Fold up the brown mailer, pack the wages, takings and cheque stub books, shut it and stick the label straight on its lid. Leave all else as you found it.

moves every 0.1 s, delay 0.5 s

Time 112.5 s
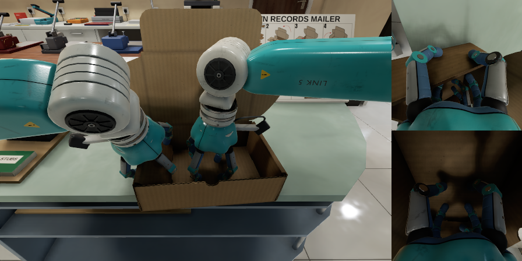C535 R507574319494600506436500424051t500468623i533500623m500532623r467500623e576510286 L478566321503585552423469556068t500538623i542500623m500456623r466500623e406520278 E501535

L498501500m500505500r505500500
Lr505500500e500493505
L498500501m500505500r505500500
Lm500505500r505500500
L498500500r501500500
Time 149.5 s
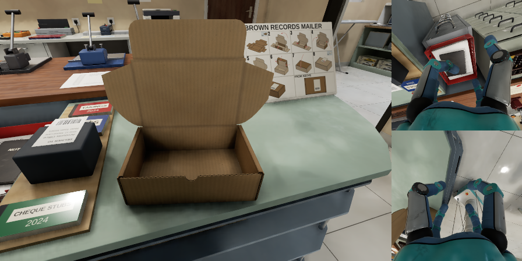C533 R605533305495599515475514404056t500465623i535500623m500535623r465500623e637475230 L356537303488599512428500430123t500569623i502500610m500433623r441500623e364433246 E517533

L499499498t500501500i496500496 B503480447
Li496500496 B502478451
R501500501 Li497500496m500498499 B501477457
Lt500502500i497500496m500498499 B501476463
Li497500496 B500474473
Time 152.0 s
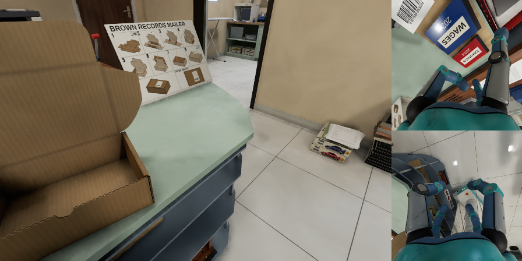C533 R605533306495599516475514404056t500465623i535500623m500535623r465500623e637475230 L347539310488599512428500430126t500582619i483500587m500422621r441500623e362438251 E517533

R499498500 L498498497
hold
hold
Rt500505500i504500500m500497500r495500500
Rt500503502m500498501r494500501
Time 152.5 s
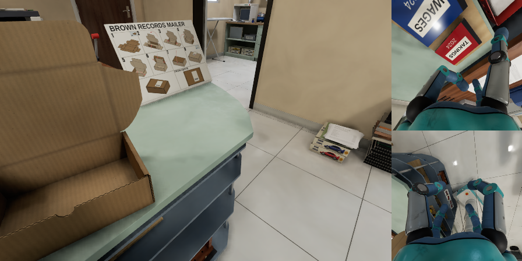C533 R605533305495599516475514404056t500465623i535500623m500535623r465500623e637475230 L335545320488599512429500430126t500582619i483500587m500422621r441500623e360447259 E517533

Rt500503502i504500500m500498501r494500501
Rt500503501m500498501r494500500
R500499499t500503501m500498501r494500500
Rt500503501i501500500m500498501r494500500
Rt500503501m500498501r494500500
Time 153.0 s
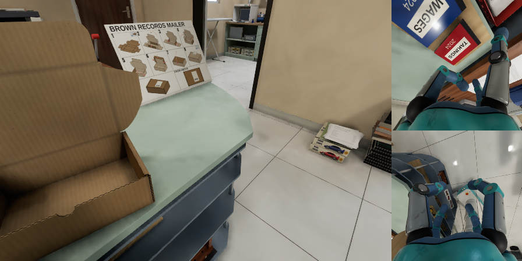C533 R605533306495599516475514404051t500468624i538500623m500533624r461500624e637475231 L335545319488598512429500430126t500582619i483500587m500422621r441500623e360447259 E517533

Rt500504501m500498501r494500500
Rt500505500m500498501r494500500
Rt500506500m500498501r494500500
Rt500506499m500498500r494500499
Rt500507499m500497500r494500499
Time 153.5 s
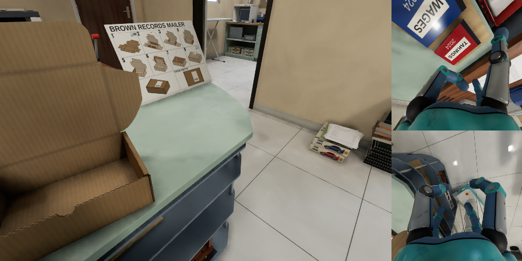C533 R605533306495599516475514404046t500472625i539500623m500531625r453500624e637475231 L335545319488598512429500430126t500582619i483500587m500422621r441500623e360447259 E517533

Rt500507498m500497500r494500499
Rt500507498m500497500r494500499
Rm500496500r494500499
Rm500496500r494500499
Rm500496500r494500499
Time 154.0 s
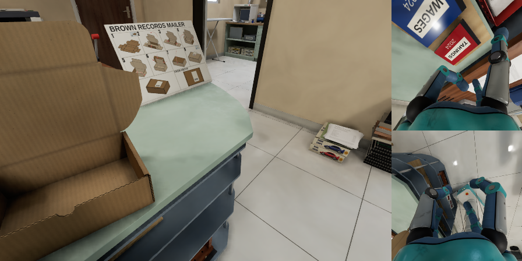C533 R605533306495599516475514404034t500481625i539500623m500528626r445500623e637475231 L335545319488598512429500430126t500582619i483500587m500422621r441500623e360447259 E517533

Rt500501500m500496499r494500498
Rm500495499r494500498
Rm500495499r494500498
Rm500496499r494500498
Rm500496499r494500498
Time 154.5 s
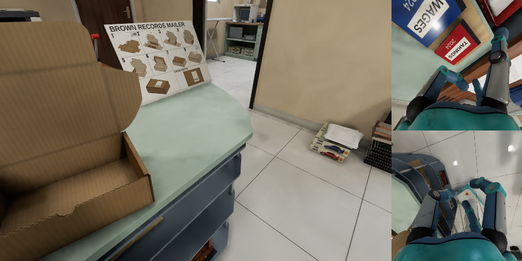C533 R605533306495599516475514404022t500488623i539500623m500523626r435500622e637475231 L335545319488598512429500430126t500582619i483500587m500422621r441500623e360447259 E517533

Rm500496499r494500498
Rm500496499r494500498
Rm500496499r494500497
Rm500497499r494500497
Rr494500497
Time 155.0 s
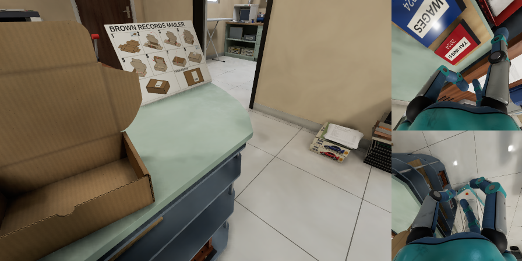C533 R605533306495599516475514404015t500488623i539500623m500517625r428500619e637475231 L335545319488598512429500430126t500582619i483500587m500422621r441500623e360447259 E517533

L500499499
Rr497500498
Rr497500499
hold
hold
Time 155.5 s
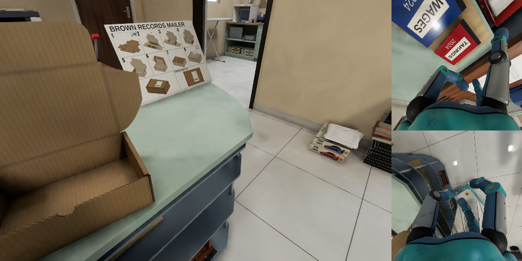C533 R605533306495599516475514404011t500488623i539500623m500513623r419500616e637475231 L335545319488598512429500430126t500582619i483500587m500422621r441500623e360447259 E517533

Rr498500499 L496516502t500497501
Rr498500499 L493532506
Rr498500499 L493539507
Rr498500499 L495537505
Rr498500499 L496534503
Rr498500499 L496532503
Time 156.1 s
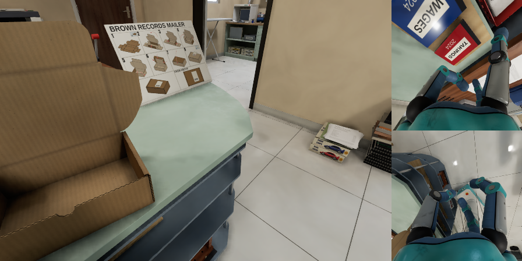C533 R605533306495599516475514404010t500488623i539500623m500512623r414500614e637475231 L335546319488598513429500430126t500582619i483500587m500422621r441500623e359449261 E517533

Rr498500499 L496525503t500501500
Rr498500499 L497516502
Rr498500499 L499507501
Rr498500499
Rr498500499 Lt500499500
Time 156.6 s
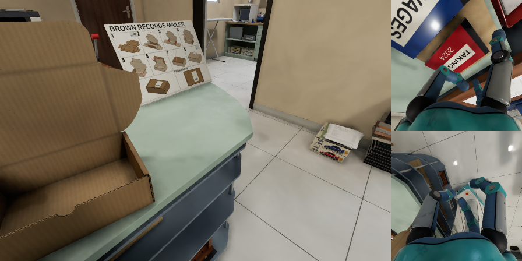C533 R605533306495599516475514404010t500488623i539500623m500512623r412500613e637475231 L332567322488599512429500430126t500579620i483500587m500422621r441500623e359464270 E517533

Rr498500499
Rr498500499 Lt500491503m500506502
Rr498500498 Lt500487503m500508503
Rr497500498 Lt500486502m500511504
Lt500487500m500513504
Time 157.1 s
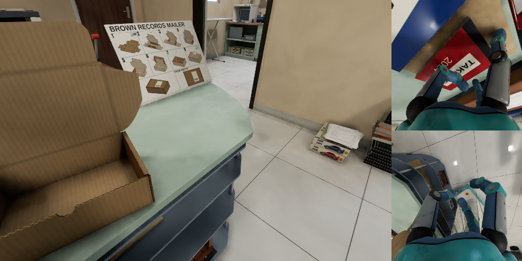C533 R605533306495599516475514404010t500488623i539500623m500512623r408500611e637475231 L331573323488599512429500430126t500580620i483500587m500422621r441500623e360469272 E517533

Lt500485499m500516505
Rr499500499 Lt500484499
Lt500484501
Lt500485504m500517505
Lt500486507
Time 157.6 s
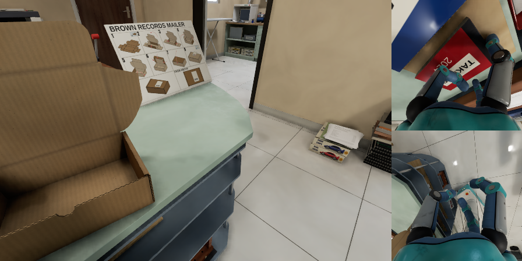C533 R605533306495599516475514404010t500488623i539500623m500512623r404500608e637475231 L331573323488599512429500430126t500569622i483500587m500426622r441500623e360469271 E517533

hold
hold
hold
hold
hold
